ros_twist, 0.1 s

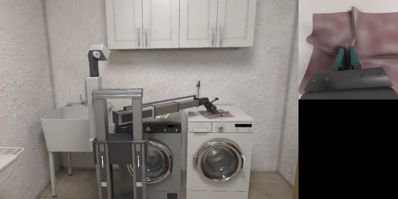R 598 -830 873, 31 -67 -68, -91 -42 0, 16. Base. Camera -1511 -242 1461, 98 3 -21, 3 -100 -2

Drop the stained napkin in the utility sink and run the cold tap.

twist: {linear: {x: 0.000, y: 0.000, z: 0.000}, angular: {x: 0.00, y: 0.00, z: 0.00}}
gripper: {position: 0.010}
cmd_vel: {linear: {x: 0.000, y: 0.000}, angular: {z: 0.00}}
